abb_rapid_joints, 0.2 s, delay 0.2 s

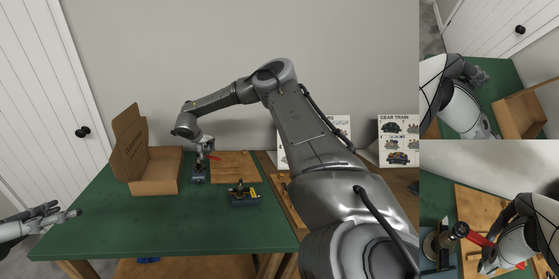R joints 106 61 -121 83 -97 80 -73, 654 -399 129, -13 -7 -99, 35 -94 2, 1, tips 18 39 122, 19 63 123, 7 48 68, -11 47 60. L joints 35 42 -8 142 -137 90 -48, 519 90 258, 43 -86 -29, -77 -51 37, 104, tips 9 10 133, 25 -112 135, 6 -113 135, -11 -113 131. Torso joints 707. Base. Camera 130 -53 572, 72 -50 -49, -57 -82 0
T_ROB_R: MoveAbsJ [106.4,60.7,-120.8,82.6,-96.8,80.1,-73.4], vmax, fine, tool0;
T_ROB_R: g_MoveTo 0.6;
T_ROB_R: Set_thumb [17.8,38.7,121.8];
T_ROB_R: Set_index [19.3,62.7,123.4];
T_ROB_R: Set_middle [7.1,48.3,67.8];
T_ROB_R: Set_ring [-11.1,46.9,60.2];
T_ROB_L: MoveAbsJ [35.4,42.4,-8.5,142.5,-137.3,90.1,-47.6], vmax, fine, tool0;
T_ROB_L: g_MoveTo 103.7;
T_ROB_L: Set_thumb [8.8,9.9,133.1];
T_ROB_L: Set_index [24.9,-112.5,134.8];
T_ROB_L: Set_middle [6.5,-112.5,135.3];
T_ROB_L: Set_ring [-11.4,-113.2,131.3];
Set_torso [707.1];
Set_base [0.0,0.0,0.0];

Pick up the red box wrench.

T_ROB_R: MoveAbsJ [107.0,61.0,-122.1,83.5,-96.5,78.0,-72.0], vmax, fine, tool0;
T_ROB_R: g_MoveTo 0.4;
T_ROB_R: Set_thumb [20.7,61.6,110.8];
T_ROB_R: Set_index [23.2,41.4,111.1];
T_ROB_R: Set_middle [7.1,47.5,68.3];
T_ROB_R: Set_ring [-11.1,46.2,60.3];
T_ROB_L: MoveAbsJ [35.6,42.5,-8.4,142.4,-137.2,90.2,-47.6], vmax, fine, tool0;
Set_torso [706.0];
Set_base [-0.1,0.1,0.0];
